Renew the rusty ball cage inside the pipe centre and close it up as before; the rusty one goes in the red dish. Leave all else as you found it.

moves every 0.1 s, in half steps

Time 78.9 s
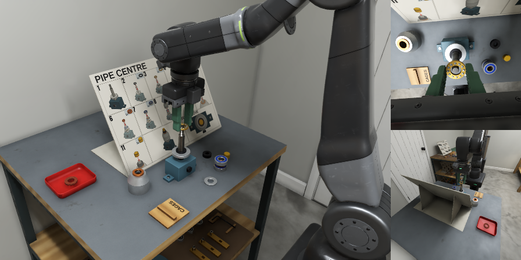C531 R497613437500600500566500575032e555509380

R502540498
R502536498
R502532498
R502530498
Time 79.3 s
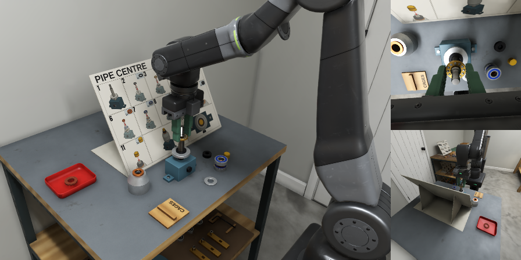C531 R497621437500600500566500575032e551510382

R502530500
R502528500
R502528498
R502526498
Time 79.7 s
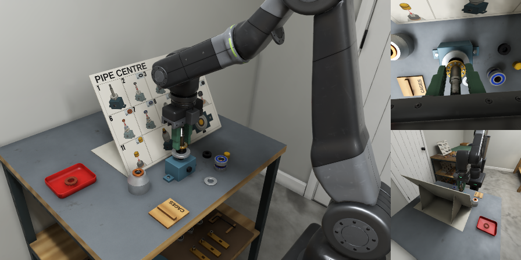C531 R497628437500600500566500575032e548512384

R502522498
R502514500
hold
hold
hold
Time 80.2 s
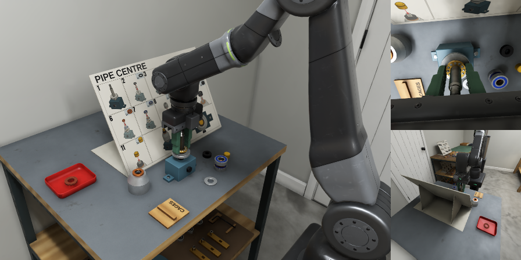C531 R497630437500600500566500575032e547513385

R502498498500502500514
hold
hold
hold
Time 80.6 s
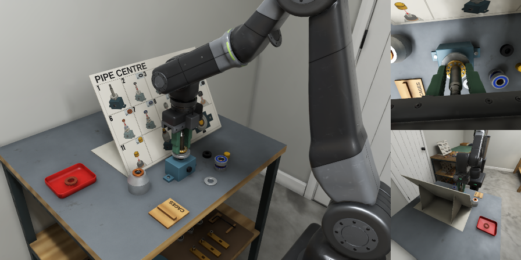C531 R497630437500600500567500574040e547513385

hold
hold
R502496500
R502474500
R502450498
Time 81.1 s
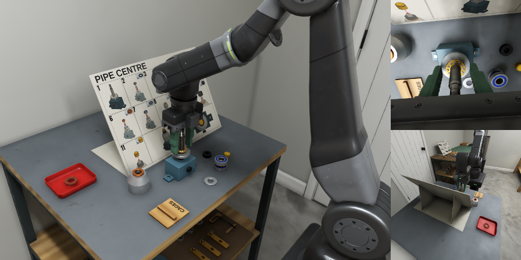C531 R497628437500600500567500574046e548512385

R502426498
R502416498
R508428496
R520452491500500500506
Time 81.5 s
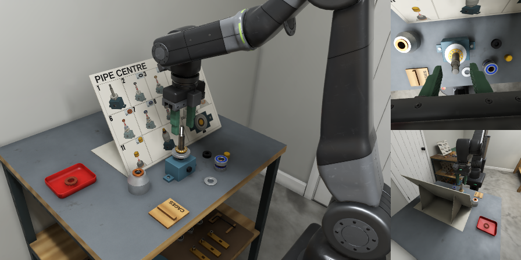C531 R498613437499600500567500574046e555509380

R543482482
R567506471
R569538469
R559566473
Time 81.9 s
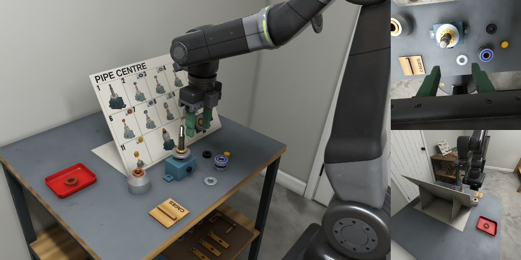C531 R509614432499600500567500574052e563506375

R541588482
R529594487
R526596489
R524592489
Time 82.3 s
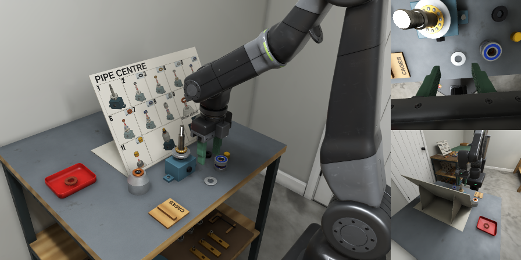C531 R517634429500600500567500574052e558508379

R518574493
R510554496
R504528498
hold
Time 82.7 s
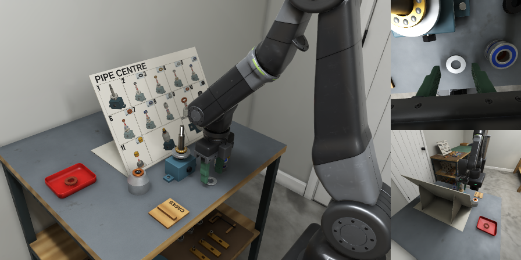C531 R519646428500600500567500574052e550511385

hold
R500508500
R500520500
R500522500
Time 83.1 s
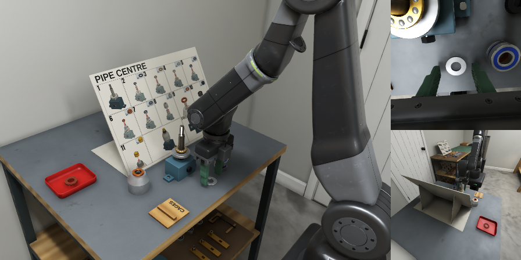C531 R519648428500600500567500574052e549512386

R500514500
R502506500
hold
hold
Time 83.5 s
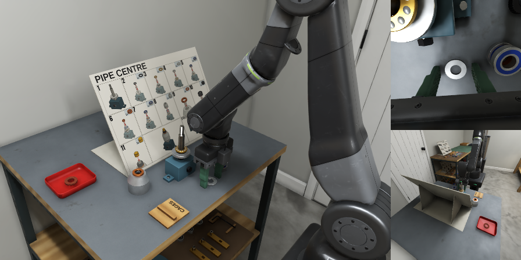C531 R519650428500600500567500574052e547513387

R500500498500500500460
R500500498500500498460
R500498500500500500460
R502498500
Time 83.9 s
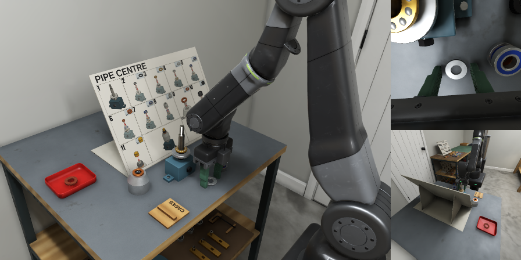C531 R519650428500600500567500574037e547513387

R502498500500500500460
R502500500500500500490
R500496498500500500490
R502478498500500500490
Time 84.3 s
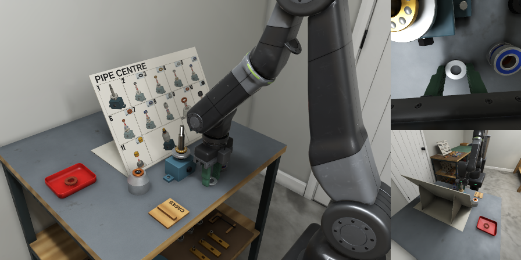C531 R519650428500600500567500574035e547513387

R500454500
R500428500
R496408502
R486400505
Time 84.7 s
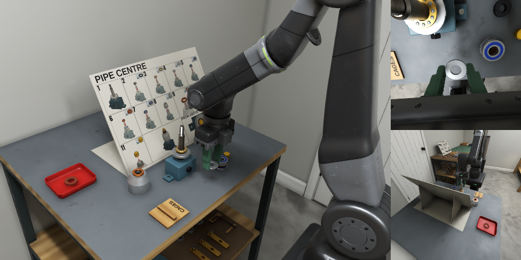C531 R518633429500600500567500574035e557508380

R478400509
R469402513
R459408518
R441426525
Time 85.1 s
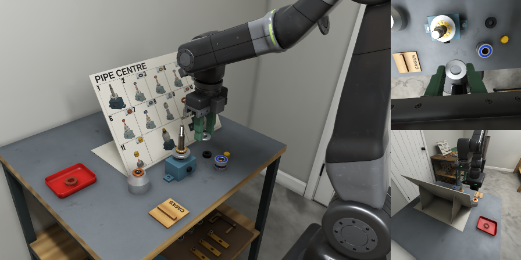C531 R510613432500600500567500574035e564506374

R429446531
R433478529
R449502522
R472508511
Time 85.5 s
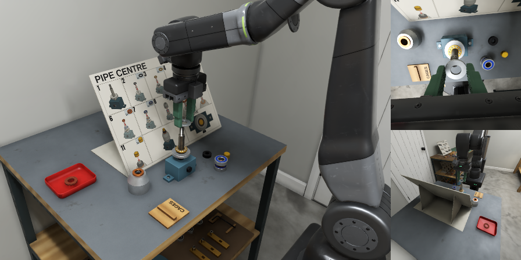C531 R497609437501600500567500574035e557508379

hold
hold
hold
R502512498
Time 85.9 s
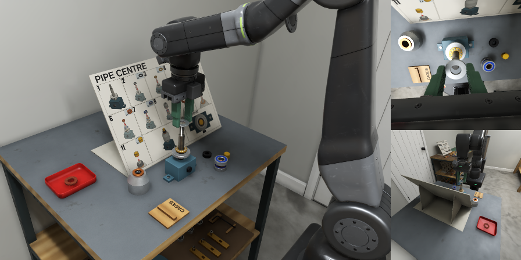C531 R497609437500600500567500574035e556508379

R502526498
R502536498
R502538500
R502534500
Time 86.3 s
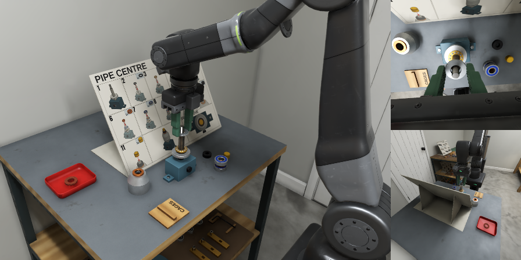C531 R497617437500600500567500574035e553510381

R502530498
R502528498
R502528498
R502526500
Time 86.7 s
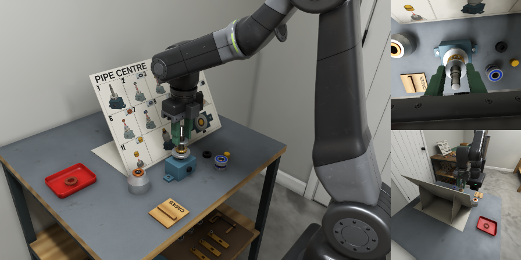C531 R497624437500600500567500574035e549511383

R502526500
R502524498
R502520498
R502512498
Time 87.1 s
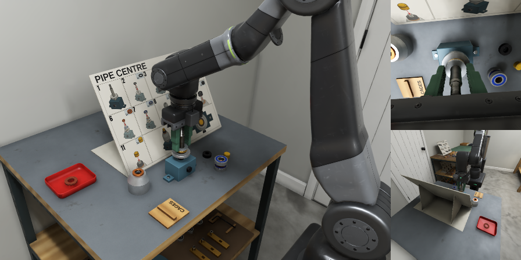C531 R497629437500600500567500574035e547512385

hold
hold
R502500500500498500515
hold
hold
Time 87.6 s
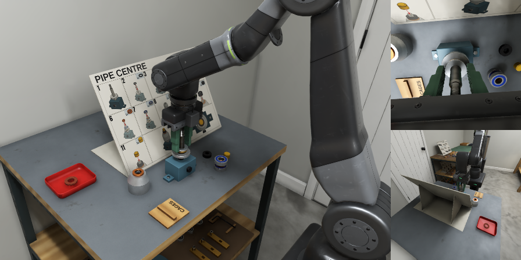C531 R497629437500600500566500575047e547513385

hold
R502494498
R502470498
R500444498
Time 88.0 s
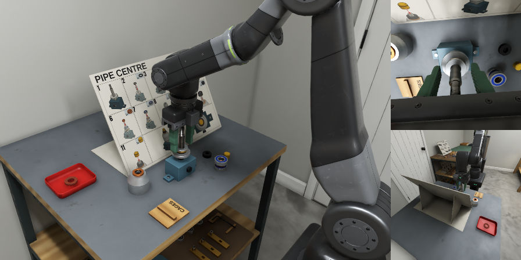C531 R497627437500600500566500575050e548512384

R502420500
R506412500500500500505
R524428501
R548458504
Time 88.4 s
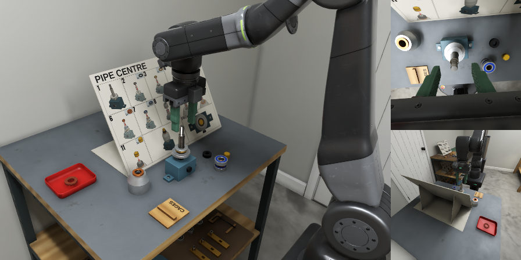C531 R499610437500600500566500575055e557508379

R570500509
R585536512
R579566516
R567582519
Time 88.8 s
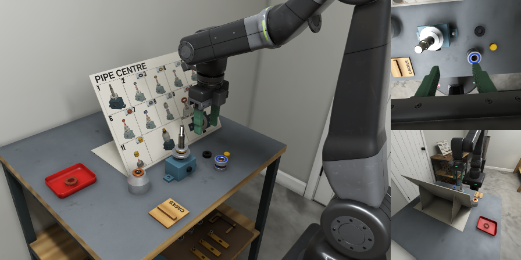C531 R515616440500600500566500575055e562507379

R559588519
R555586520
R541574512
R522556505
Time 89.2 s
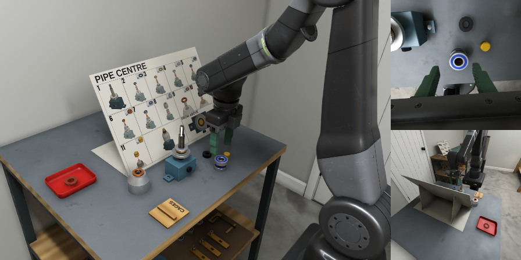C531 R526635444500600500566500575055e558510388

R510530500
hold
hold
R500498500
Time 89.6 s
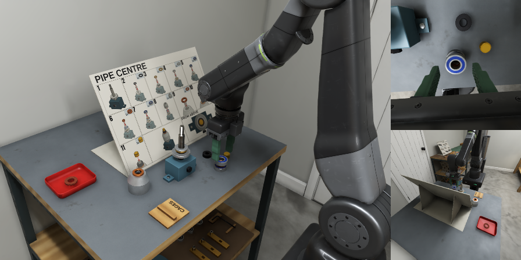C531 R527639444500600500566500575055e556511390

R500502500
R500516500
R500530500
R498540500
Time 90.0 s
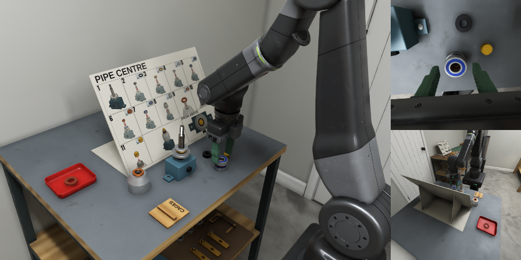C531 R527642445500600500566500575055e554512392

R500542498
R502536498
R502524498
R500510498
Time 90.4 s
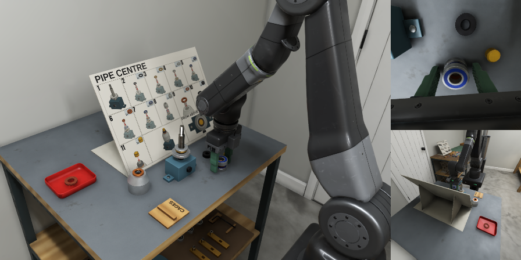C531 R527650445500600500566500575055e550515397

R500502498
hold
R502498500500500500460
R502498500500500500460
R500498498500500500460
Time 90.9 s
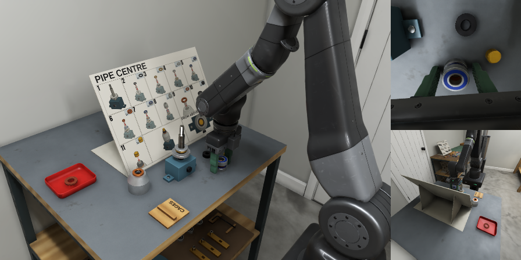C531 R527650445500600500566500575055e550515397

R500500498
hold
hold
hold
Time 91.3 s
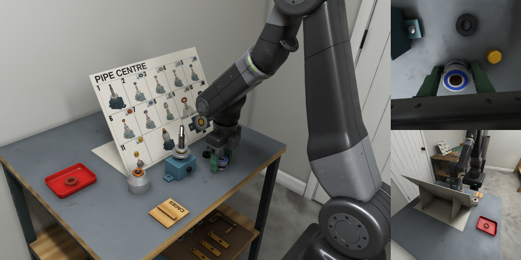C531 R527650445500600500566500575040e550515397

R502498498500500500460
R502494498
R500478498
R500456500
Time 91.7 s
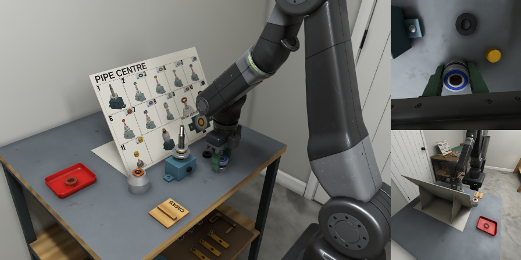C531 R527647445500600500566500575038e552514394

R498438498
R494428496
R484426495
R476428493
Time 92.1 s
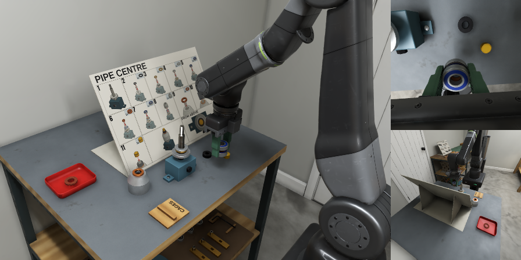C531 R525634444500600500566500575038e558510388

R467434489
R461438488
R461436490
R466434492
